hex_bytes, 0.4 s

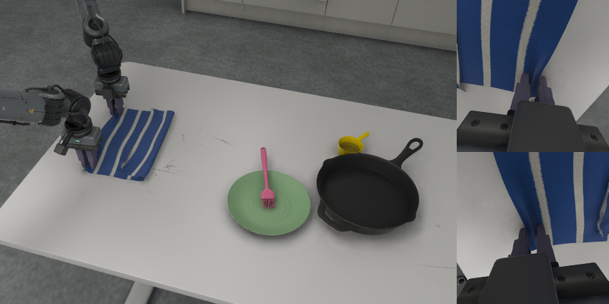R -382 939 906, 0 100 0, 99 0 -14, 15. L -346 939 1141, 0 100 0, -99 0 12, 15. Base. Camera 952, 1 70 71, 100 -2 0

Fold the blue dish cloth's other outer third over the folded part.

8008437FF807804800FF27F97BC8007FD807800EB2800800800
